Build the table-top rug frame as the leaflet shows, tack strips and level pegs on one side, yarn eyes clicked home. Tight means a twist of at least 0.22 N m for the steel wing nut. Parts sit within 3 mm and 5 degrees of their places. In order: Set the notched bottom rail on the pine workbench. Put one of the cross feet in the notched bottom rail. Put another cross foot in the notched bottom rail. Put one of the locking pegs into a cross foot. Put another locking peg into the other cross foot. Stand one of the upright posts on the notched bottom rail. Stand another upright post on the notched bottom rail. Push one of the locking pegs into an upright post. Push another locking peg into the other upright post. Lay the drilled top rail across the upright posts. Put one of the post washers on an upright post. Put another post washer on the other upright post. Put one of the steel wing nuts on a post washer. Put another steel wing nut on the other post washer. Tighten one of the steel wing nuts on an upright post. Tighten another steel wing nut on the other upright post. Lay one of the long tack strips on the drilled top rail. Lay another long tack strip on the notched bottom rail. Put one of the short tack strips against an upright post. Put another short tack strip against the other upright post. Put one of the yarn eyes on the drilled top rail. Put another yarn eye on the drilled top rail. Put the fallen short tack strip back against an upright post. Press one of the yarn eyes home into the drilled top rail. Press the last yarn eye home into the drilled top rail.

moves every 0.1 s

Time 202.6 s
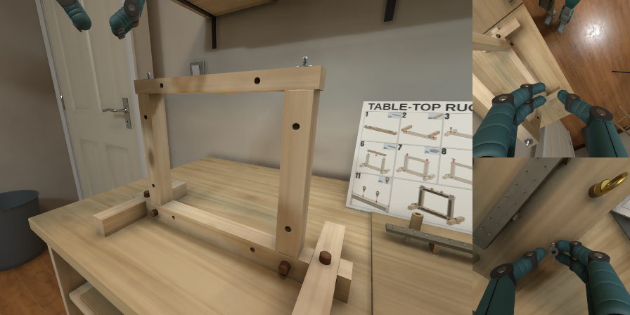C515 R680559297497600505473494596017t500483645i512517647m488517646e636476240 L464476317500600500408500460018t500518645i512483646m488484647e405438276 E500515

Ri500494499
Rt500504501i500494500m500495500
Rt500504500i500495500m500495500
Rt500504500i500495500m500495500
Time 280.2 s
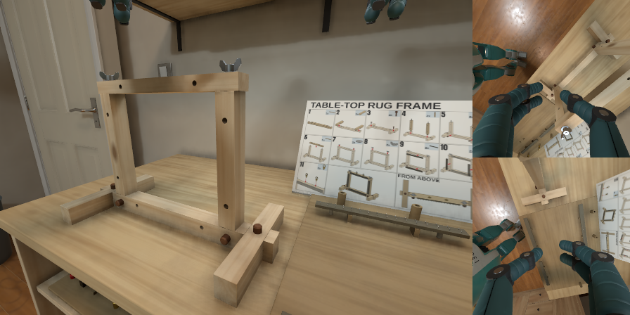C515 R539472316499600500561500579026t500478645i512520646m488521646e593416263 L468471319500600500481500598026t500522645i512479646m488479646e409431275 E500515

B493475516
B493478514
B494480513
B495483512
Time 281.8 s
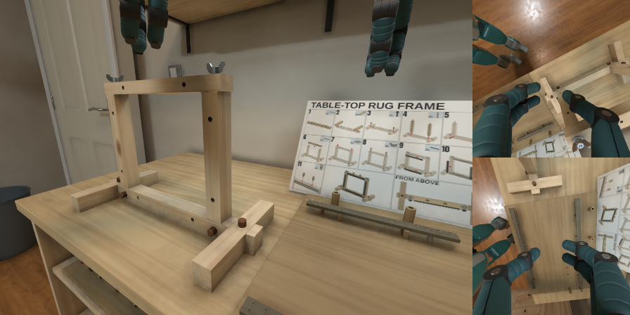C515 R545486322499600500560500580033t500474645i512525646m488524646e597424267 L476481314492600499453497588034t500526645i512475646m488475646e417431278 E500515

R523554522500498500500e506526514 L532538481504466506500
R523555522500498500500e504528515 L533538481506465505500
R523556522500497500500e502527514 L534539481507465503500
R523555523501497500500 L534539481507466502500
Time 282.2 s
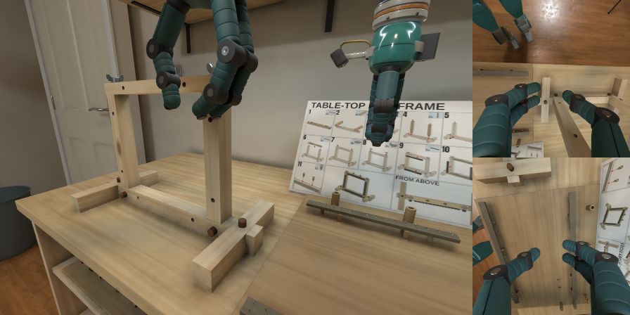C515 R556513333499600499556501583034t500474645i512525646m488525646e599435274 L492500304483598500413485547034t500526645i512475646m488475646e431431282 E500515

R522555523501498500500 L533538481507466500500
R522554522501498500500 L533538480507465499500
R522553521501497500500 L532538480507465498500e533507503
R519545518 L532538482507466496500e532508502
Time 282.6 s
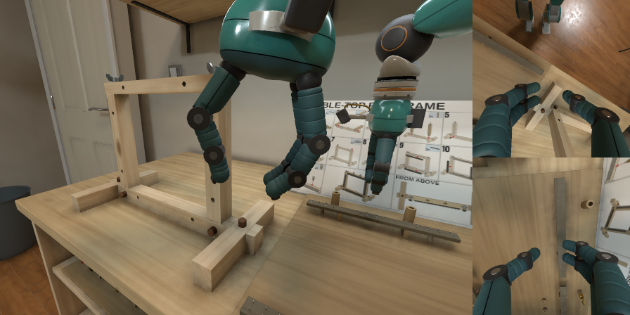C515 R566537343499600500553501585034t500474645i512525646m488525646e598451280 L506517296482598501402482497034t500526645i512475646m488475646e446435285 E500515

R514535514500499500500 L532537482506466495500e529511502
R507519508 L531537481504465494500e528513501
R502505503 L530535482504465493500e526514500
L530534482503466492500e524516500
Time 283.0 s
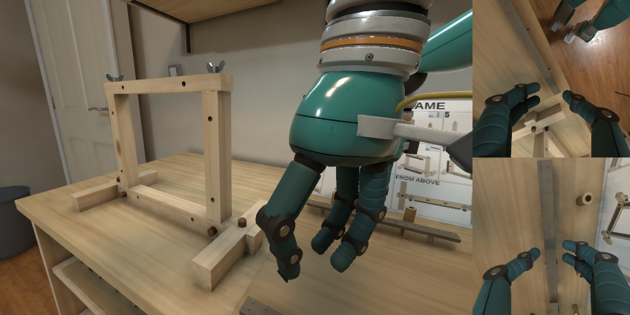C516 R570547347499600500553501585034t500474645i512525646m488525646e596458283 L520533288490599501415492447034t500526645i512475646m488475646e459440285 E500515

L528535483501467492500e522517500
L524528487500471493500
L518521490500478494500
L509512494500488496500
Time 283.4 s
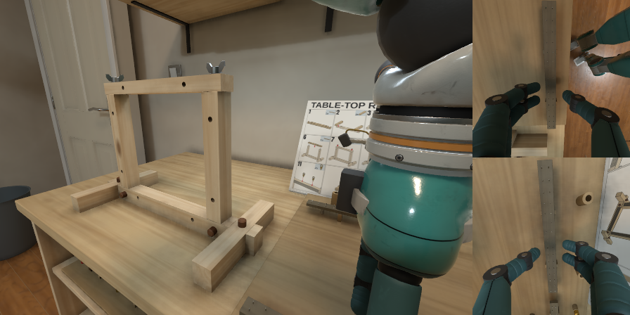C515 R570547347499600500553501585034t500474645i512525646m488525646e596458283 L531546281500600499444499417034t500526645i512475646m488475646e467447285 E500515

hold
L500499500
L500500500500500500500
R500501500 L500501500
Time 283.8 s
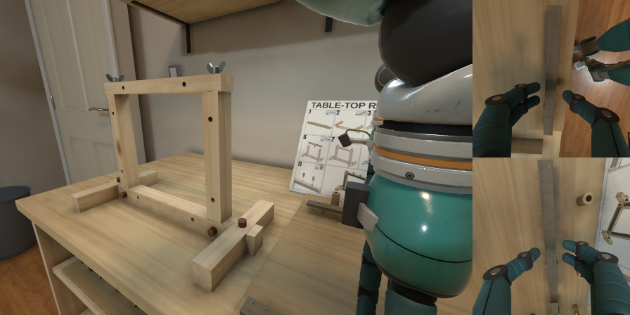C515 R570547347499600500553501585034t500474645i512525646m488525646e596458283 L532547281501600499447500415034t500526645i512475646m488475646e468448285 E500515

R499507500 L500508500500500501500
R498514500 L501515501
R498517500 L501517501
R499515500 L500514501
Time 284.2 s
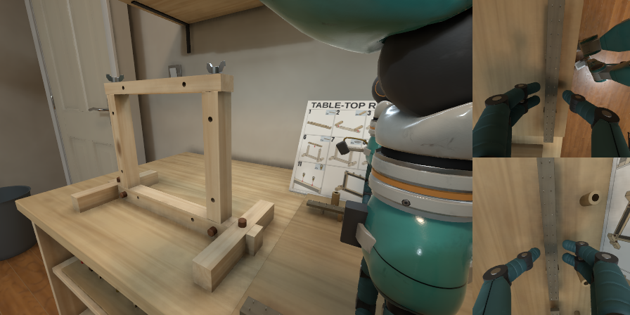C515 R569551347499600500553501585034t500474645i512525646m488525646e595461284 L532551281500600499447499415034t500526645i512475646m488475646e469451285 E500515

R499511500500499500500 L500511500
R500508500 L500508500
hold
hold
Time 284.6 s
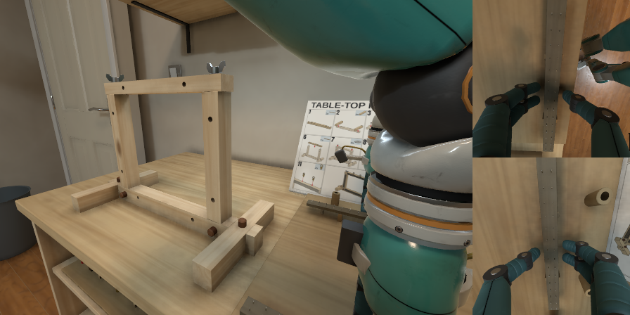C515 R569555347499600500552501585034t500474645i512525646m488525646e594464284 L532555281500600499447499415034t500526645i512475646m488475646e470454286 E500515

hold
Rt500505500i500496500m500495500 Lt500495500i500505500m500504500
R500500500
Rt500505500 Lt500495500i500505500m500504500
Rt500505500i500496500m500495500 Lt500495500i500505500m500504500
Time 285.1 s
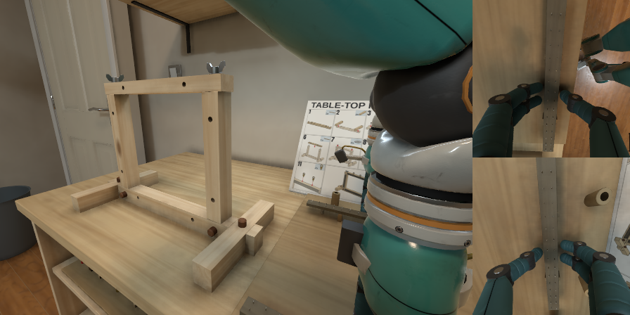C515 R569555347499600500552501585027t500478645i512522646m488521646e594464284 L532555281500600499447499415027t500522645i512479646m488478646e470454286 E500515

Rt500505500i500496500 Lt500495500i500505500m500504500
Rt500505500i500496500m500495500 Lt500495500i500505500m500504500
Rt500499500i500496500m500501500 Lt500501500i500500499m500504500
Rt500502499i500499500m500498499 Lt500498499i500502499m500501500
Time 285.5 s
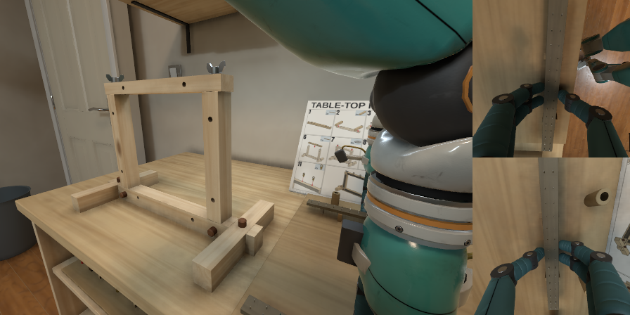C515 R569555347499600500552501585020t500482646i512519646m488518647e594464284 L532555281500600499447499415020t500519646i512482647m488482647e470454286 E500515

Rt500508497i500496499m500495498 Lt500493498i500505499m500503499
Rt500513495i500494497m500491497 Lt500487496i500508498m500506498
Rt500514495i500492497m500490497 Lt500486495i500511497m500509497
Ri500491497m500489497 Li500511496
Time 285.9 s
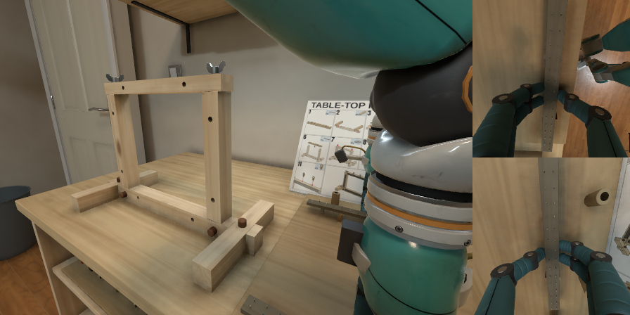C515 R569555347499600500552501585017t500484645i512518646m488518646e594464284 L532555281500600499447499415017t500517645i512483647m488482646e470454286 E500515

R500499500t500511496 L500499500t500487495i500512496m500510497
R500497500e498495501 L500497500
R500492500 L500492500
R500487500 L500486500e499488498
